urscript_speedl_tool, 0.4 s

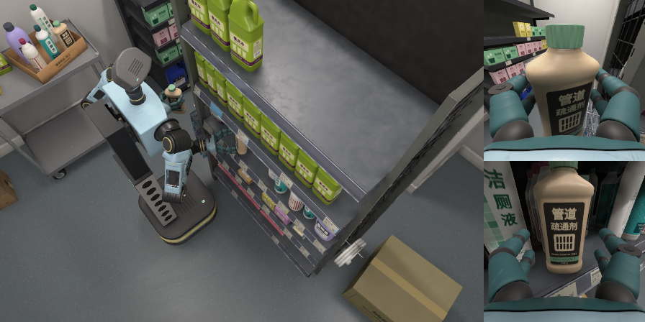R -100 1560 964, 99 0 17, 17 0 -99, 100, tips 18 -58 131, 19 58 131, -19 58 131, -19 -58 131. L -412 1519 1234, 51 0 86, 86 0 -51, 79, tips 19 48 131, 19 -47 131, -19 -47 131, -19 47 131. Base. Camera 1655, -3 88 48, 100 3 0

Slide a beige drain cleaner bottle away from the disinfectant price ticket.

speedl(in_tool([0.000, 0.000, 0.072, 0.00, 0.00, 0.00]), a=5) # right
rq_move(28) # right
set_thumb([0.000, 0.000, 0.000]) # right
set_index([0.000, 0.000, 0.000]) # right
set_middle([0.000, 0.000, 0.000]) # right
set_ring([0.000, 0.000, 0.000]) # right
speedl(in_tool([0.000, 0.001, 0.001, 0.00, 0.00, 0.00]), a=5) # left
rq_move(109) # left
set_thumb([0.000, 0.000, 0.000]) # left
set_index([0.000, 0.000, 0.000]) # left
set_middle([0.000, 0.000, 0.000]) # left
set_ring([0.000, 0.000, 0.000]) # left
set_base([0.000, 0.000, 0.000])
